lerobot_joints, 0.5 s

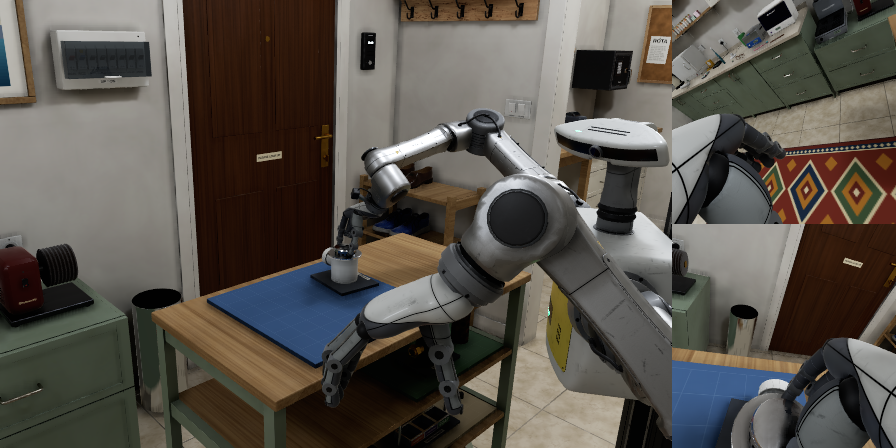R joints 110 82 -107 110 -111 72 -62, 609 -361 976, 25 16 -95, 54 -84 0, 34, tips 13 16 134, 17 85 135, 7 48 76, -11 43 68. L joints -22 88 68 119 99 -97 24, 382 552 1156, 0 0 -100, -100 0 0, 104, tips 9 10 133, 25 -112 135, 7 -113 135, -11 -113 131. Torso joints 607. Camera 342 1088 1511, 19 -93 -30, -98 -20 2
{"right_j1.pos": 109.9, "right_j2.pos": 81.6, "right_j3.pos": -106.9, "right_j4.pos": 110.3, "right_j5.pos": -110.7, "right_j6.pos": 72.4, "right_j7.pos": -62.3, "right_grip.pos": 33, "right_thumb_x.pos": 13.0, "right_thumb_y.pos": 16.3, "right_thumb_z.pos": 134.0, "right_index_x.pos": 16.6, "right_index_y.pos": 84.9, "right_index_z.pos": 135.2, "right_middle_x.pos": 7.1, "right_middle_y.pos": 47.5, "right_middle_z.pos": 76.3, "right_ring_x.pos": -10.6, "right_ring_y.pos": 43.4, "right_ring_z.pos": 68.3, "left_j1.pos": -21.7, "left_j2.pos": 88.1, "left_j3.pos": 67.7, "left_j4.pos": 119.2, "left_j5.pos": 98.6, "left_j6.pos": -97.3, "left_j7.pos": 24.4, "left_grip.pos": 100, "left_thumb_x.pos": 8.8, "left_thumb_y.pos": 9.9, "left_thumb_z.pos": 133.1, "left_index_x.pos": 24.9, "left_index_y.pos": -112.5, "left_index_z.pos": 134.8, "left_middle_x.pos": 6.5, "left_middle_y.pos": -112.6, "left_middle_z.pos": 135.3, "left_ring_x.pos": -11.3, "left_ring_y.pos": -113.2, "left_ring_z.pos": 131.3, "t1.pos": 607.0}

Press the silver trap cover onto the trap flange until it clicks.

{"right_j1.pos": 110.1, "right_j2.pos": 81.8, "right_j3.pos": -106.8, "right_j4.pos": 110.2, "right_j5.pos": -110.4, "right_j6.pos": 72.6, "right_j7.pos": -62.6, "right_grip.pos": 18, "right_thumb_x.pos": 13.9, "right_thumb_y.pos": 39.1, "right_thumb_z.pos": 130.1, "right_index_x.pos": 18.5, "right_index_y.pos": 60.3, "right_index_z.pos": 130.7, "right_middle_x.pos": 7.1, "right_middle_y.pos": 47.6, "right_middle_z.pos": 70.5, "right_ring_x.pos": -10.5, "right_ring_y.pos": 44.5, "right_ring_z.pos": 62.5, "left_j1.pos": -21.7, "left_j2.pos": 88.1, "left_j3.pos": 67.7, "left_j4.pos": 119.2, "left_j5.pos": 98.6, "left_j6.pos": -97.3, "left_j7.pos": 24.4, "left_grip.pos": 100, "left_thumb_x.pos": 8.8, "left_thumb_y.pos": 9.9, "left_thumb_z.pos": 133.1, "left_index_x.pos": 24.9, "left_index_y.pos": -112.5, "left_index_z.pos": 134.8, "left_middle_x.pos": 6.5, "left_middle_y.pos": -112.6, "left_middle_z.pos": 135.3, "left_ring_x.pos": -11.3, "left_ring_y.pos": -113.2, "left_ring_z.pos": 131.3, "t1.pos": 607.0}
